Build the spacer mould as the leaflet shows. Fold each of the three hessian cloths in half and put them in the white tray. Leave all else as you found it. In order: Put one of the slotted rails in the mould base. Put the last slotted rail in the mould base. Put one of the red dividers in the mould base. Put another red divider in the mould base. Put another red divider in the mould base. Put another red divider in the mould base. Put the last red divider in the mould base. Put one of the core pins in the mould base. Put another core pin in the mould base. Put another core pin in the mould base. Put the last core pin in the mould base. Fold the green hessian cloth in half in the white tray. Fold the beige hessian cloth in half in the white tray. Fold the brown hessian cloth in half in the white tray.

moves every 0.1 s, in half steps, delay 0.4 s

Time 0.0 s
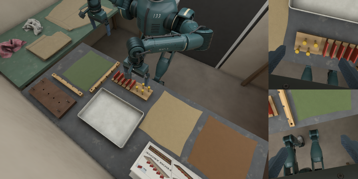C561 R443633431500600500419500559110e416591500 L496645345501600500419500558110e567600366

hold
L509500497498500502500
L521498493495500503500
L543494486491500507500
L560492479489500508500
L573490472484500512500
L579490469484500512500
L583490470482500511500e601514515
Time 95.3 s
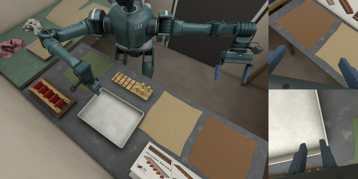C561 R438668341500600500419500559027e382614393 L605634332492575434401500513110e622637428

R601500517
R599500515e575490471
R599500515e577490475
R599500517e580494478
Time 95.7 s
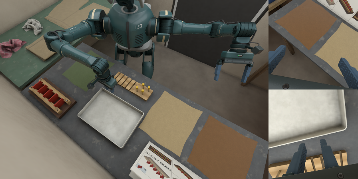C561 R458668344500600500419500559030e393612386 L605634332492575434401500513110e622637428

R597502516e580498482
R581506514
R561512509
R534520505
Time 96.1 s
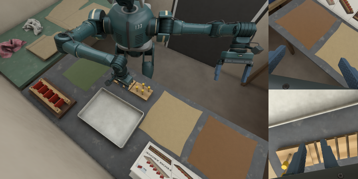C561 R479668347499600500419500559030e409610379 L605634332492575434401500513110e622637428

R514524502
R502516500
hold
R500500500
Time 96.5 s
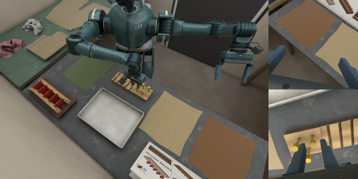C561 R495671350500600500419500559030e425611376 L605634332492575434401500513110e622637428

hold
hold
R500504500
R498508500
R498516502502498500500
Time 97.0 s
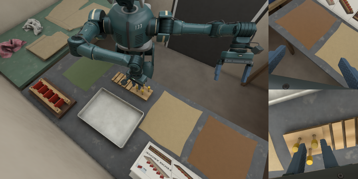C561 R495673350500600499419500559030e425612376 L605634332492575434401500513110e622637428

R498520502
R500520502
R500518502
R500514502500500498500
R500510500
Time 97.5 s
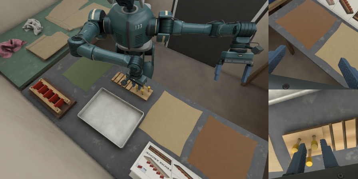C561 R495675350500600500419500558030e425613375 L605634332492575434401500513110e622637428

hold
hold
hold
R500500502500500500470
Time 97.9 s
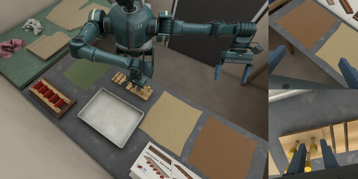C561 R495678351500600500418500558030e425615375 L605634332492575434401500513110e622637428

hold
hold
hold
hold
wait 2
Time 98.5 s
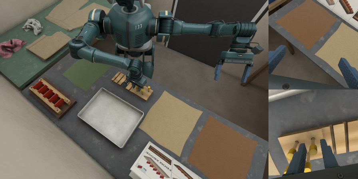C561 R495679351501600500418500558030e424615375 L605634332492575434401500513110e622637428

hold
hold
hold
hold
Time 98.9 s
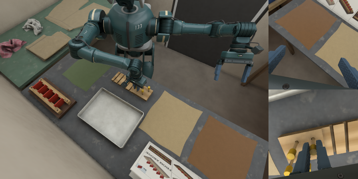C561 R495679351501600500418500558014e424615375 L605634332492575434401500513110e622637428

hold
R500484498
R500466498500500502500
R498444498
R494430499500502502500
R476422498
R456426499
R433448500e442470520
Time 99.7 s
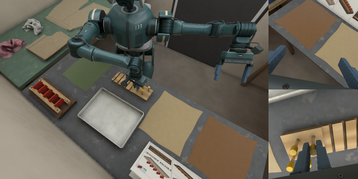C561 R495675351500600500418500558014e424613375 L605634332492575434401500513110e622637428

R419474504
R410490505
R406496506
R404498506
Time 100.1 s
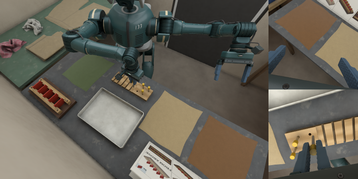C561 R489659351500600500419500559014e421607378 L605634332492575434401500513110e622637428

R404500506
R404500506
R406500506e431506544
R406500506
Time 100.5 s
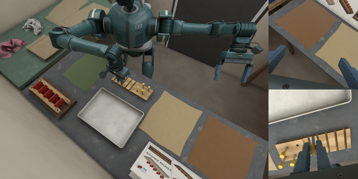C561 R468657352500600500419500559014e400605384 L605634332492575434401500513110e622637428

R406498506
R404498506
R404498506
R404500506
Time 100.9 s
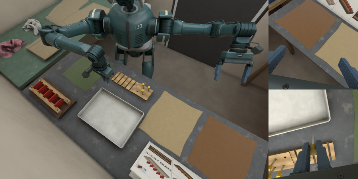C561 R450657353500600500419500559014e388607391 L605634332492575434401500513110e622637428

R406500506e454514554
R406498506e459510555
R406496506
R404500506
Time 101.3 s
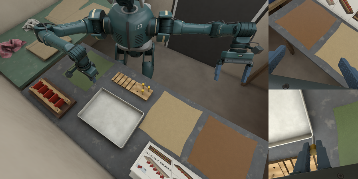C561 R430657354500600501419500559014e375611401 L605634332492575434401500513110e622637428

R406500504
R406498506
R406498506
R404500506
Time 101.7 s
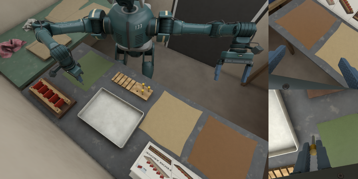C561 R410657356500600501419500559014e366614413 L605634332492575434401500513110e622637428

R404500506e484510538
R404498506e487508534
R404498504498502502500e490508529
R404500504e493508523
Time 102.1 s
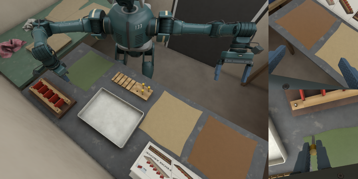C561 R390656357500600501419500559014e360618422 L605634332492575434401500513110e622637428

R404498506500500502500e495504519
R406498506
R404498506
R404500506
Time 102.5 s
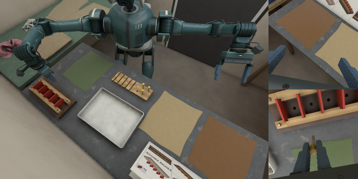C561 R368656358500600500419500559014e357621430 L605634332492575434401500513110e622637428

R408502505
R427520503
R447542502
R473558502
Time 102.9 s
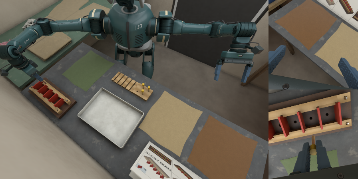C561 R348656359500600500419500559014e357621431 L605634332492575434401500513110e622637428

R492562501
R500550500
R500536500
R500518500
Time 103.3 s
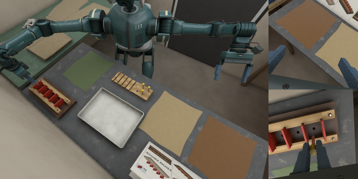C561 R336664360500600501419499559014e357624431 L605634332492575434401500513110e622637428

hold
hold
R502502498
R502504498
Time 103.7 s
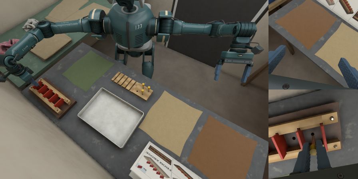C561 R336671360499600501419499559014e356626432 L605634332492575434401500513110e622637428

R502506498
R500506498
hold
hold
hold
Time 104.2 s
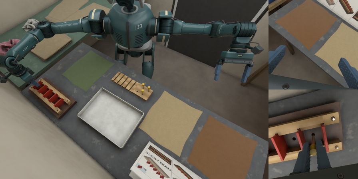C561 R336672360499600500419499559014e356626432 L605634332492575434401500513110e622637428

R500500500
R500502500
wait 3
R500502500
R498504500
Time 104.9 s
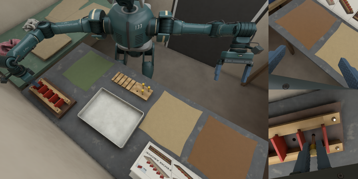C561 R336673360499600500419499559014e356626432 L605634332492575434401500513110e622637428

R498508502
R500508502
R500508500
R500508500
R500508500
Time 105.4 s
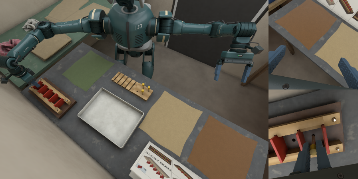C561 R336674360499600500419499559014e356626432 L605634332492575434401500513110e622637428

R500508500
R500508500
R500508500
R500508500
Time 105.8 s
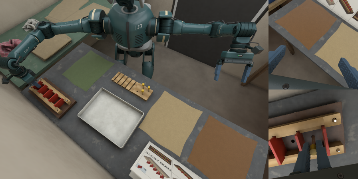C561 R336676360499600500419499559014e356627432 L605634332492575434401500513110e622637428

R500508500
R500508500
R500508500
R500506500
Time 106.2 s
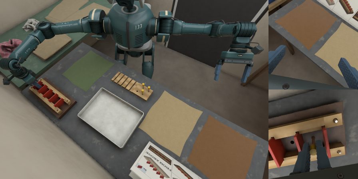C561 R336677360499600500419499559014e356627432 L605634332492575434401500513110e622637428

hold
hold
R500504500500500500510
R500504500500500500509
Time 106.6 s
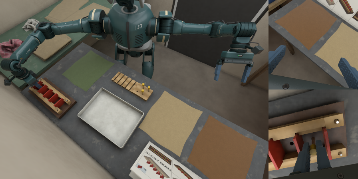C561 R336679360499600500419499559014e356628432 L605634332492575434401500513110e622637428

hold
hold
hold
hold
R500482500
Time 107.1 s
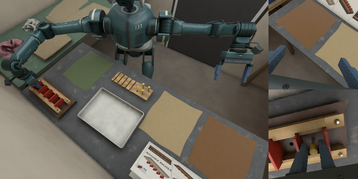C561 R336679360499600500419499559023e356628432 L605634332492575434401500513110e622637428

R502464500
R510448499498500498500
R522446499e502480502
R553462498
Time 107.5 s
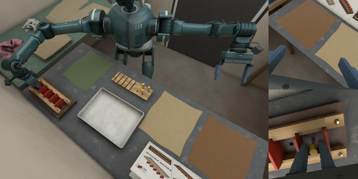C561 R336679360499600500419499559023e356628432 L605634332492575434401500513110e622637428

R583482498
R599496499
R601500499
R606502498
